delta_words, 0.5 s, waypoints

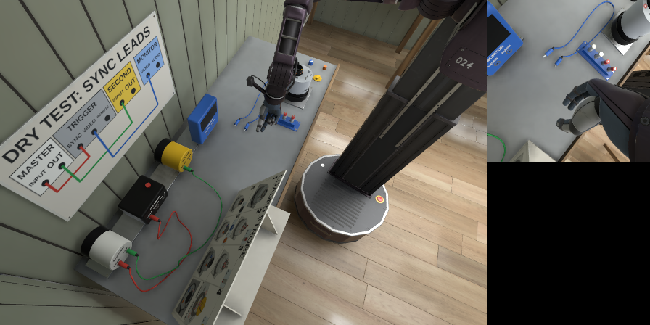R 89 714 537, -33 71 -63, 31 71 64, 24, tips 13 21 104, 20 58 105, 5 57 105, -9 33 55, -18 32 50. Base. Camera 1644, 4 87 49, 100 -5 0

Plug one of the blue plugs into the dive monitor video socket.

R near 1 tipaway 0 close 1t500500500i500500500m500500500r500500500l501500500 B438497500
